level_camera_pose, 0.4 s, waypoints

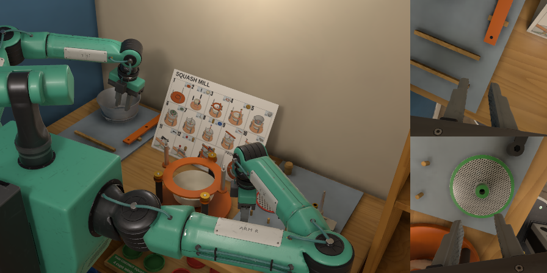R 138 995 1004, -1 100 0, -6 0 -100, 40. L -254 894 1415, -20 97 10, 89 23 -40, 26. Base. Camera 1108, 2 58 81, 100 -3 0
R535749501499600500494500400040 L437724604480597510589523460026 B500500500

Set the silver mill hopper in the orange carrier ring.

R540761498500600500494500400040 L440733633474596512588529461026
